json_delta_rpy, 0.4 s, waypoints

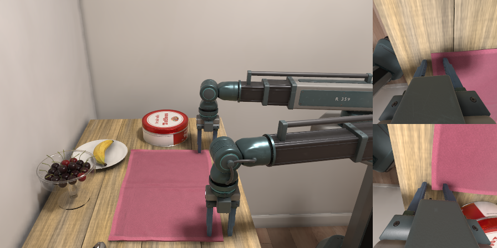R 375 -582 875, 1 -1 -100, 69 -72 1, 42. L 663 -300 875, 1 0 -100, 69 -72 1, 42. Camera 1157 42 1499, -65 -61 -46, -68 73 0

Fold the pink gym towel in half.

{"right": {"position": {"x": 0.0, "y": -0.2, "z": -0.5}, "rotation": {"roll": 0.4, "pitch": 0.3, "yaw": 0.0}, "grip": 0.03}, "left": {"position": {"x": -0.1, "y": -0.2, "z": -0.5}, "rotation": {"roll": 0.1, "pitch": 0.0, "yaw": 0.0}, "grip": 0.03}}
